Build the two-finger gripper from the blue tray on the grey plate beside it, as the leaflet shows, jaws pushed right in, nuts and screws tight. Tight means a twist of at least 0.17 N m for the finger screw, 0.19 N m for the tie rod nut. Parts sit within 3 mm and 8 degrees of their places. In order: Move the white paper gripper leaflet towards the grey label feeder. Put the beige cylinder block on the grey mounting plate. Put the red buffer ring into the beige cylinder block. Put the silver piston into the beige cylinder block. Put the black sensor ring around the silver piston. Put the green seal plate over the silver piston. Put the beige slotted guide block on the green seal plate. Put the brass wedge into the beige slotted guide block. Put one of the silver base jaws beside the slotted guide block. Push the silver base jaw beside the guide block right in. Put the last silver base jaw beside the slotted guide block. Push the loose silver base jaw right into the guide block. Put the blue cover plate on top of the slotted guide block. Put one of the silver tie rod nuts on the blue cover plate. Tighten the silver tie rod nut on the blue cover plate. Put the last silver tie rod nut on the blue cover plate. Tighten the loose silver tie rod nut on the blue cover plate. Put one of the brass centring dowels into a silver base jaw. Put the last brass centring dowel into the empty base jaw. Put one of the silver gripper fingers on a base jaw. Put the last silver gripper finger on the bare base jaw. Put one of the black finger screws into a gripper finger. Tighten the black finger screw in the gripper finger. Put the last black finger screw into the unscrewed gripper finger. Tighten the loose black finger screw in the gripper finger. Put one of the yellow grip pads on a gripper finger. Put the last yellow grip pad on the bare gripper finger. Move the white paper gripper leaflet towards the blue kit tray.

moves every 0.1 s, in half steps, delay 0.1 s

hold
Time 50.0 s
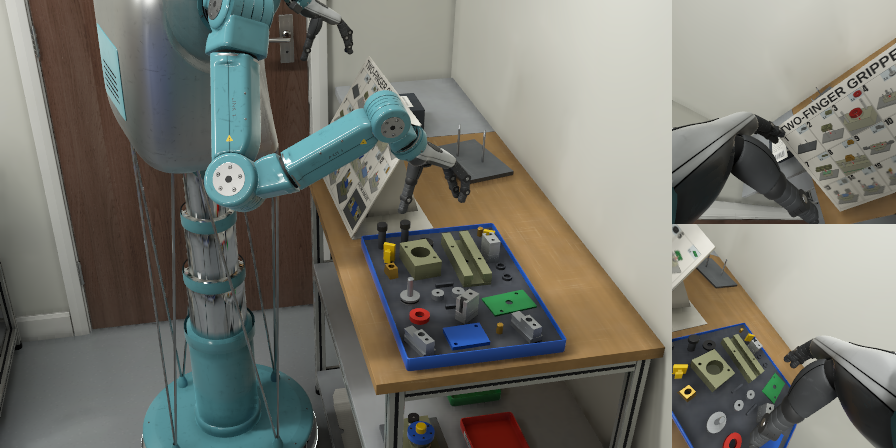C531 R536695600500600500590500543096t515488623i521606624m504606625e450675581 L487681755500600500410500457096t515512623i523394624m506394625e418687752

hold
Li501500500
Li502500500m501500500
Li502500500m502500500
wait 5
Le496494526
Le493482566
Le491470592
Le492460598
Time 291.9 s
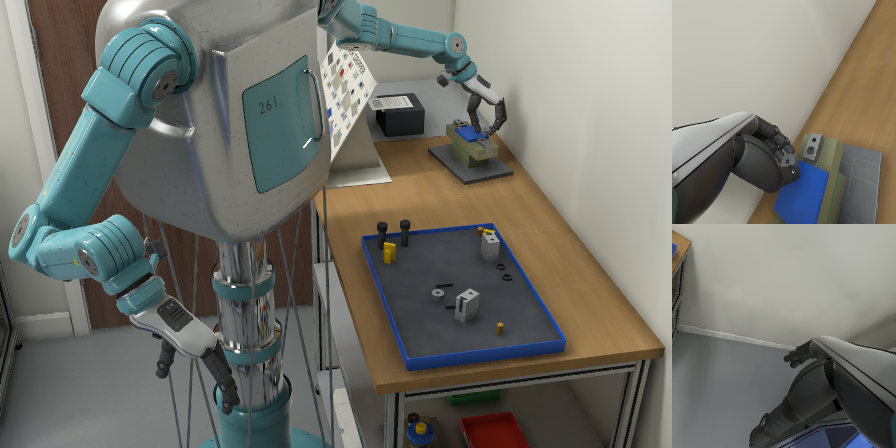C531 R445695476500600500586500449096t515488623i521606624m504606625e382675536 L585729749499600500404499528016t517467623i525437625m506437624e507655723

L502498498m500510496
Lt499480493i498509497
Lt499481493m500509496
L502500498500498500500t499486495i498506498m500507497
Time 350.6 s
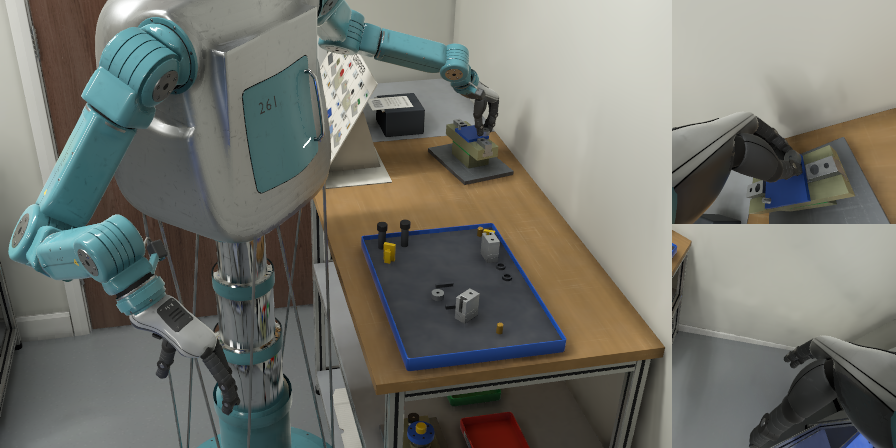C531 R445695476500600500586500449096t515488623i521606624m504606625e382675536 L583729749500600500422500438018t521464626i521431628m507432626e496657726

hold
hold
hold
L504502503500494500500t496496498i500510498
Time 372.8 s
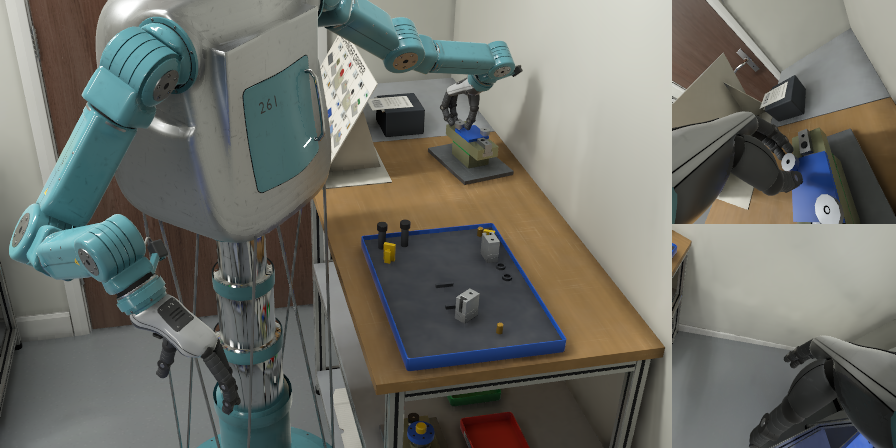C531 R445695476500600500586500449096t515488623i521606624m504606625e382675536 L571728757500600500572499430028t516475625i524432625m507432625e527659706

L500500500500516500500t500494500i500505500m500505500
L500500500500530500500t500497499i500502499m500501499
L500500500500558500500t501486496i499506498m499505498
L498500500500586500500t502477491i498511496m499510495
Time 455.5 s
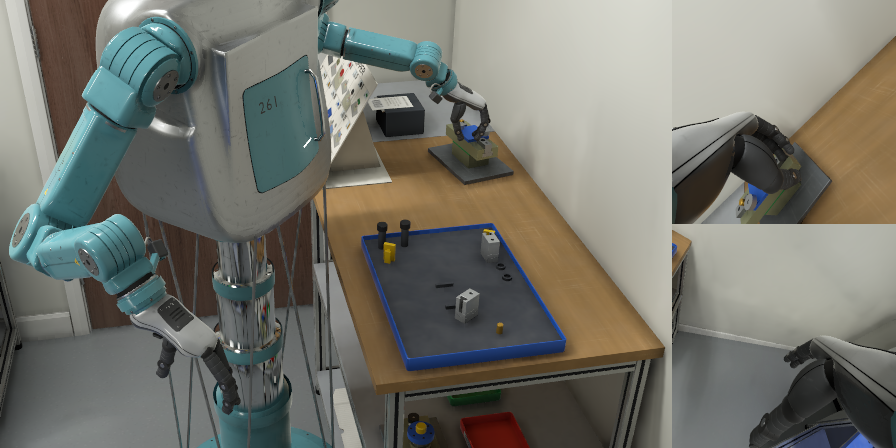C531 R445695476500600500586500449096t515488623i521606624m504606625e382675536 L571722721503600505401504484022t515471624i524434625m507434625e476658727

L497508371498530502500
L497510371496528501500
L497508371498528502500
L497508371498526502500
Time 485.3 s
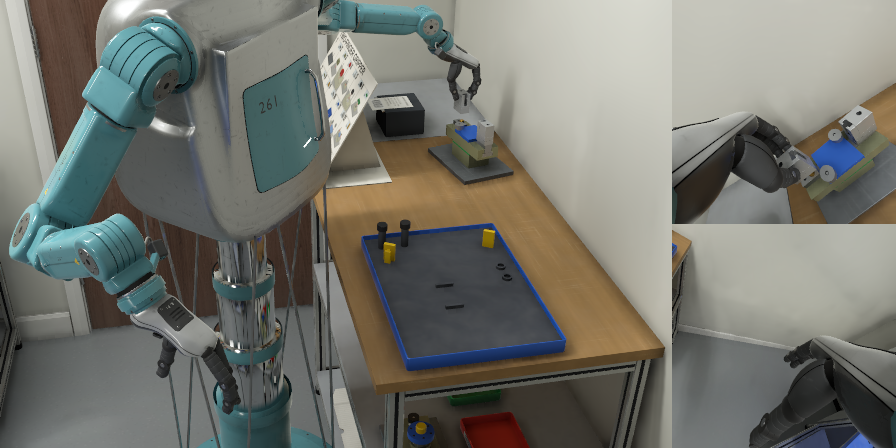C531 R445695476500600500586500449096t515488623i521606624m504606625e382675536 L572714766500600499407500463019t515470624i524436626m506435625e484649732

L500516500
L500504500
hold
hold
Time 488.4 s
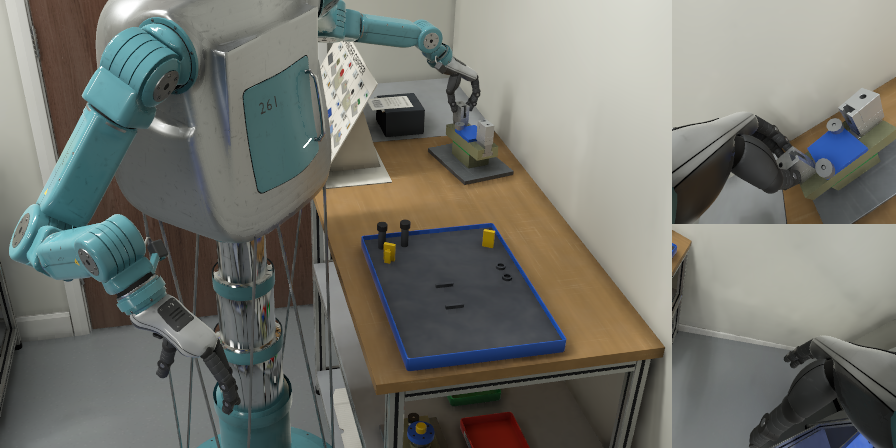C531 R445695476500600500586500449096t515488623i521606624m504606625e382675536 L572722767501600500408501461028t515474625i524431626m507431625e486653730

Lm500498500
hold
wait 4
L500494500
L500470500
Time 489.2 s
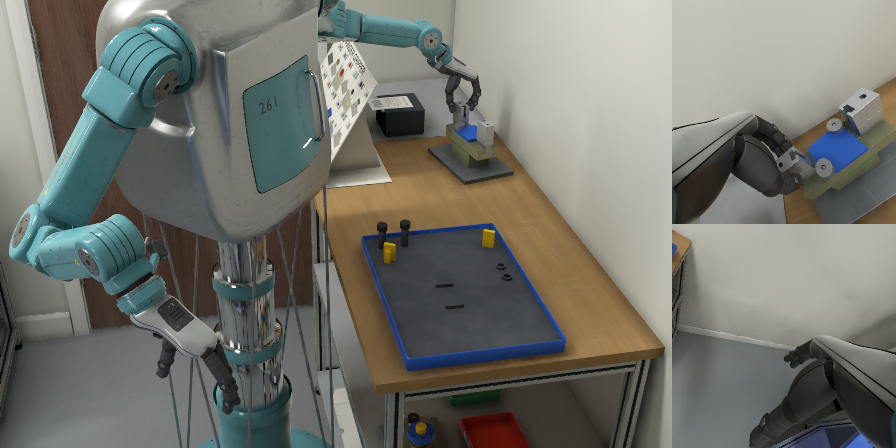C531 R445695476500600500586500449096t515488623i521606624m504606625e382675536 L572722767501600500408501461034t514478625i524429626m507429625e486653730

L500450490500504500500
L500446459500512500500
L500458425500522500500e465496501
L500482396500530500500e467520490
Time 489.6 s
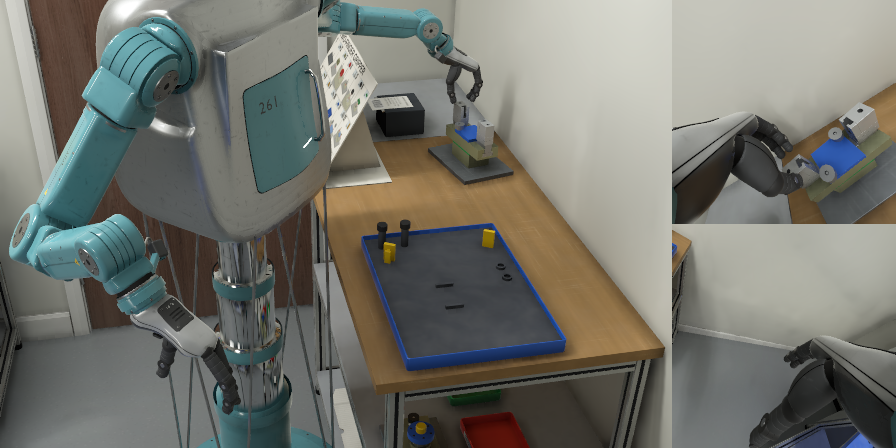C531 R445695476500600500586500449096t515488623i521606624m504606625e382675536 L572712761501600500406501466034t514478625i524429626m507429625e481650732

L499502380500534500500e472526484
L494510375500536500500
L488510373500538500500
L482514374498540502500
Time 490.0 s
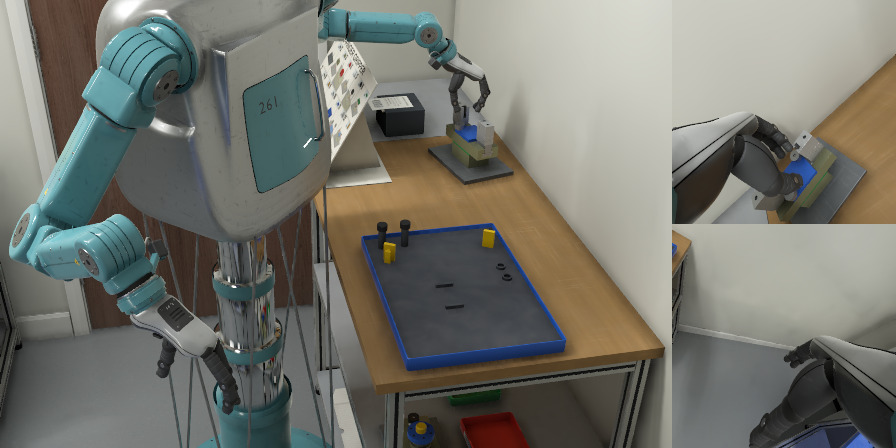C531 R445695476500600500586500449096t515488623i521606624m504606625e382675536 L571712736501600501400501490034t514478625i524429626m507429625e475654729

L475516375498540502500
L471516376498540502500
L465516377498540502500
L458516380500540500500
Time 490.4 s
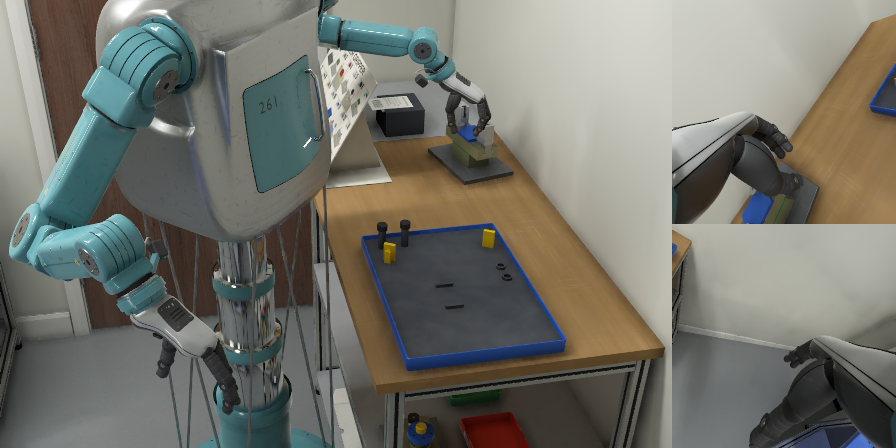C531 R445695476500600500586500449096t515488623i521606624m504606625e382675536 L566715710501600500402501519034t514478625i524429626m507429625e472656728

L452516383500540500500
L447516386498538502500
L440518388498538502500
L436518392498538500500
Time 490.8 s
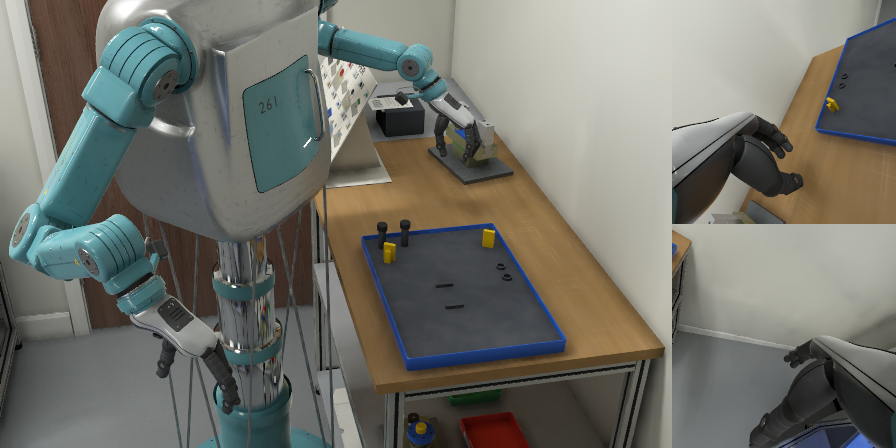C531 R445695476500600500586500449096t515488623i521606624m504606625e382675536 L556718685500600500411500546034t514478625i524429626m507429625e470657726

L431518395500538500500
L426518398500538502500
L423518403500538502500
L424518410498536502500
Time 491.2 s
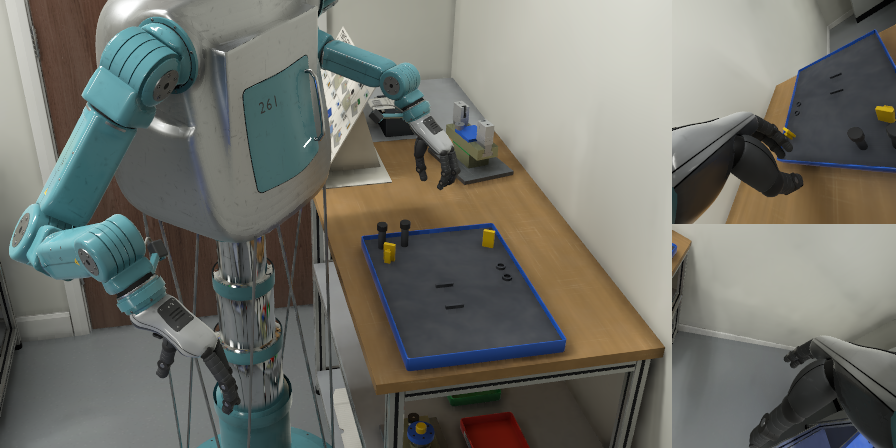C531 R445695476500600500586500449096t515488623i521606624m504606625e382675536 L541722663501600501427500569034t514478625i524429626m507429625e468660724

L431520423498530502500
L453524450498520500500
L475524473500510500500
L492516490
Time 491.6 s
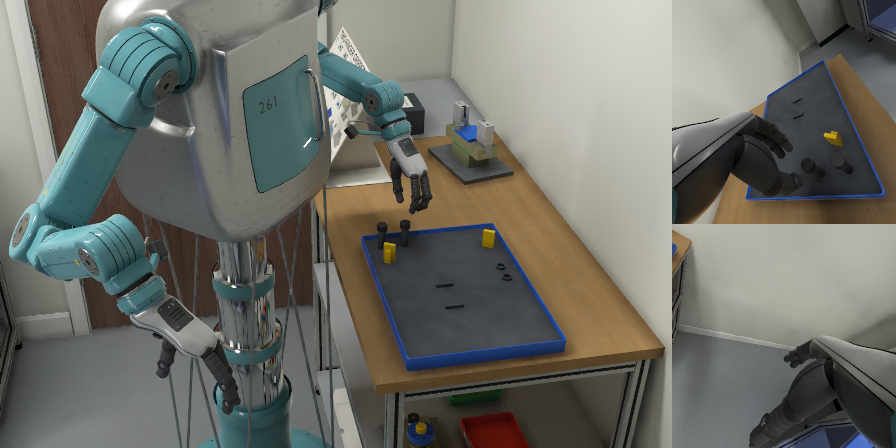C531 R445695476500600500586500449096t515488623i521606624m504606625e382675536 L529727650501600500441500581034t514478625i524429626m507429625e467664721

hold
hold
L502520502
L504538503
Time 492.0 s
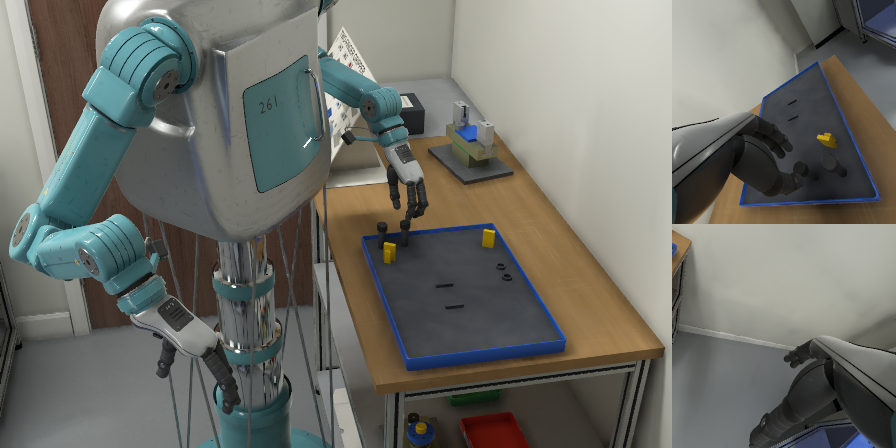C531 R445695476500600500586500449096t515488623i521606624m504606625e382675536 L528728649501600500442500581034t514478625i524429626m507429625e468664720

L504540501
L504532501
L500520500
hold
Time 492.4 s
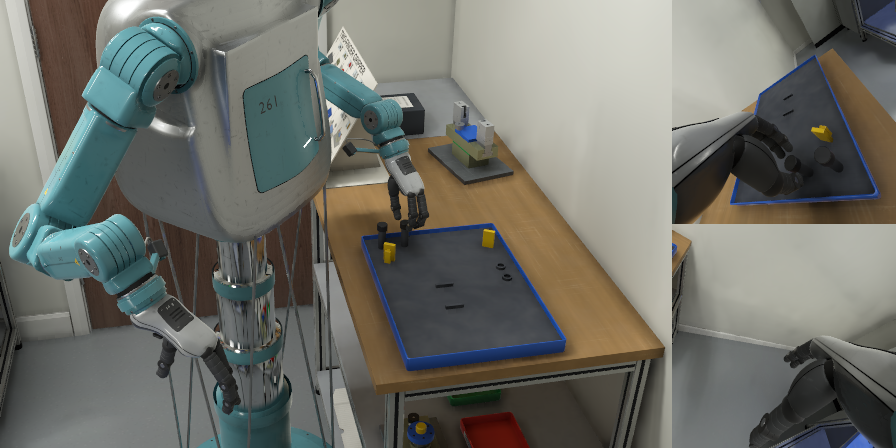C531 R445695476500600500586500449096t515488623i521606624m504606625e382675536 L529736649500600500442500581034t514478625i524429626m507429625e468666719

hold
hold
Lt501493499i500506499m500505500
hold
Lt500494500i500506500m500505500
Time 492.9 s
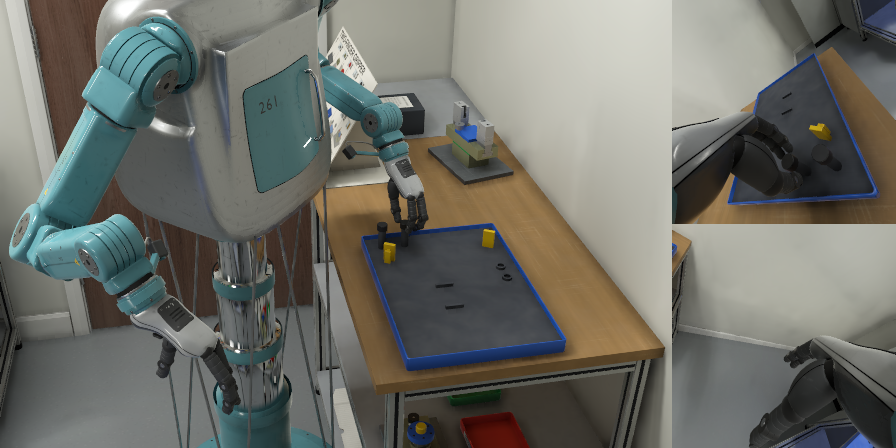C531 R445695476500600500586500449096t515488623i521606624m504606625e382675536 L529737649500600500442500581025t515473624i524433625m507433625e468666719

Lt500497500i500504500m500505500
Lt500497500i500504500m500505500
Lt500496500i500505500m500505500
Lt500499500i499500500m500501500
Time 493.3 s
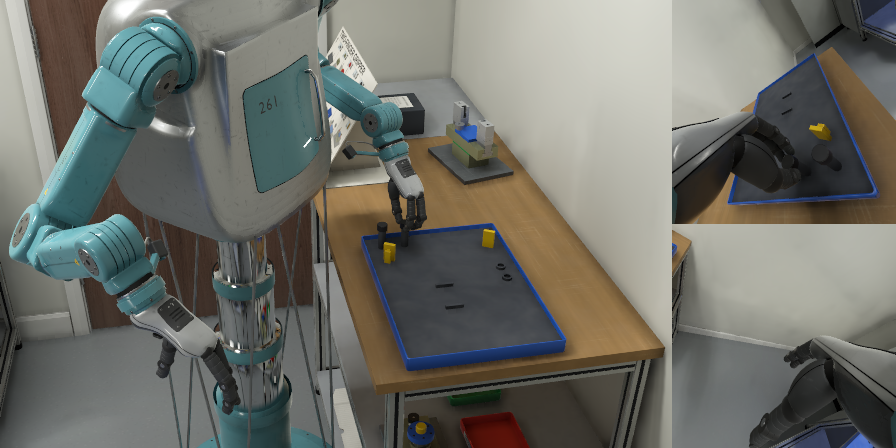C531 R445695476500600500586500449096t515488623i521606624m504606625e382675536 L529736649500600500442500581018t515470625i524438626m507438626e468666719

Lt500495498i499502499m500502498
Lt501490497i499504499m499504498
Lt501487496i499506498m499506497
L500486500t501489497
L500460500t501488497i499506498m500506498
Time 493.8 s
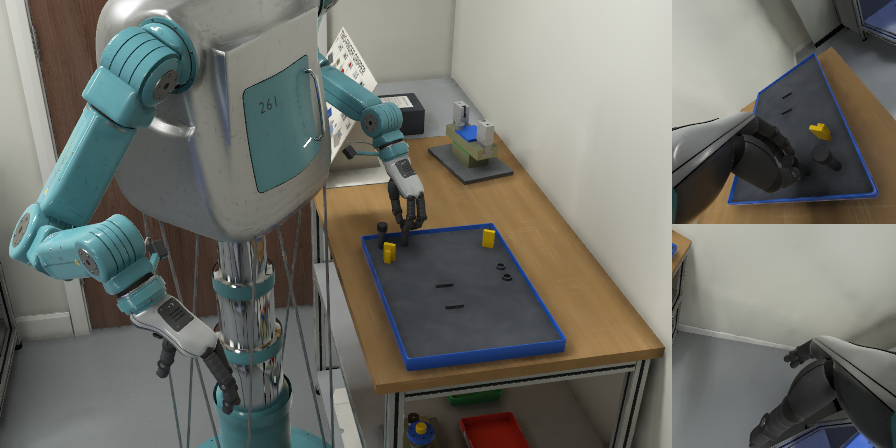C531 R445695476500600500586500449096t515488623i521606624m504606625e382675536 L529737649500600500442500581016t515469624i524438625m506438625e468666719

L502434500t500492498i500504499m500504499
L502416500
L514420523500492500500
L538438558500480500500t500490497i499505498m500505498e495464527
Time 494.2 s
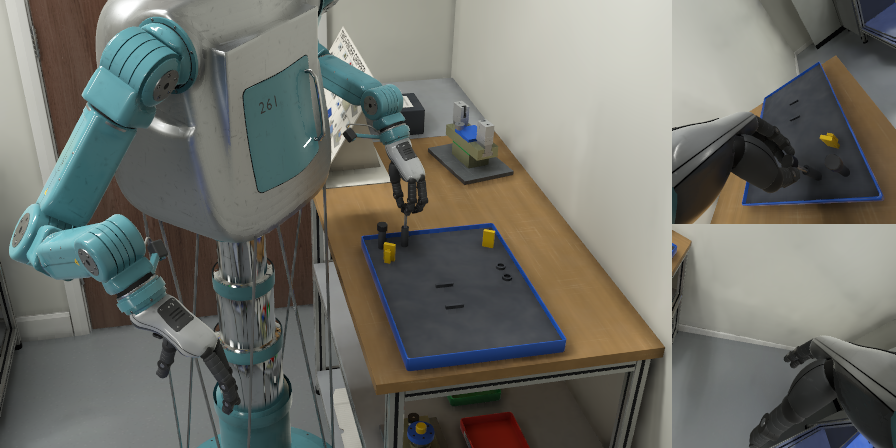C531 R445695476500600500586500449096t515488623i521606624m504606625e382675536 L529722650501600500441500581016t515469624i524438625m506438625e469661723

L558456589500466502500t501489497i499506498m500506498e486466522
L568464603500456500500
L571470608500446500500
L570474609500438500500
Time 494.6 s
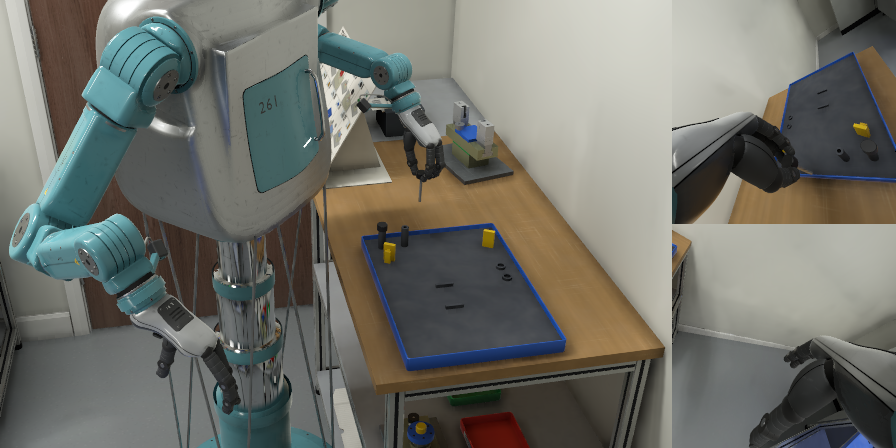C531 R445695476500600500586500449096t515488623i521606624m504606625e382675536 L541712668500600500422500563016t515469624i524438625m506438625e465655726

L569474605500430498500
L568476603502426498500
L563478596502424500500
L558480589502422500500
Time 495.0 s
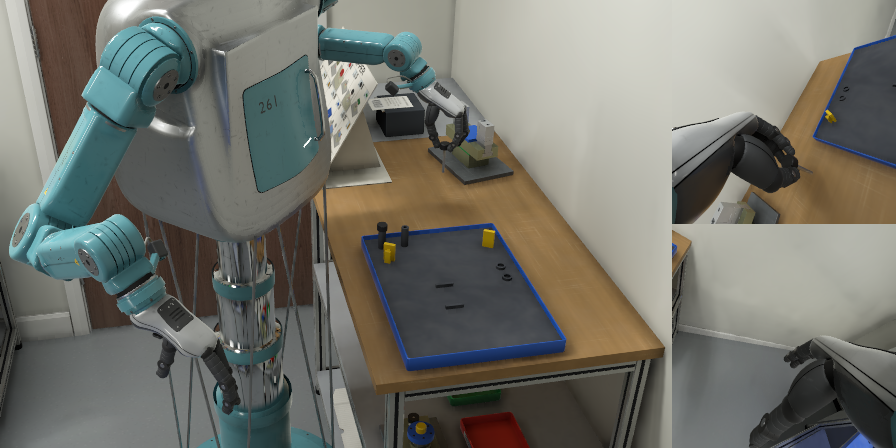C531 R445695476500600500586500449096t515488623i521606624m504606625e382675536 L555707690500600500402500518016t515469624i524438625m506438625e465662721

L555484582502422498500
L552486577502422498500
L549484573502422500500
L547486570502424500500
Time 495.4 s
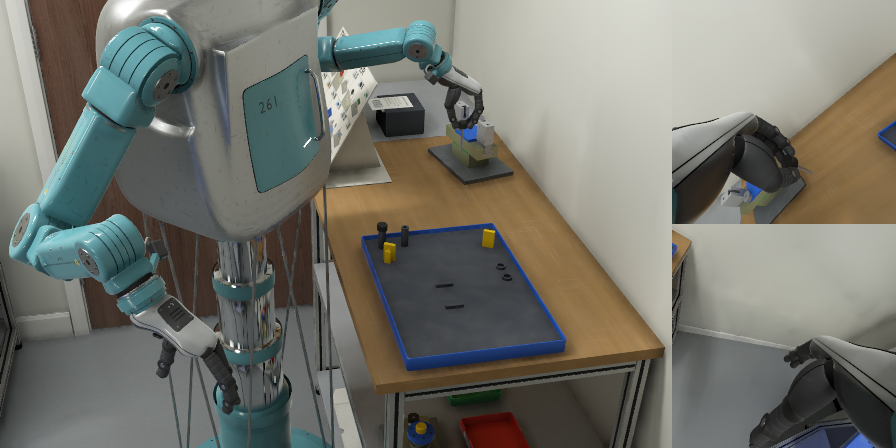C531 R445695476500600500586500449096t515488623i521606624m504606625e382675536 L566703708500600500407500462016t515469624i524438625m506438625e476671715

L544488566502424498500e579518481
L543488563502422500500
L541488561502422500500
L541488559502424500500
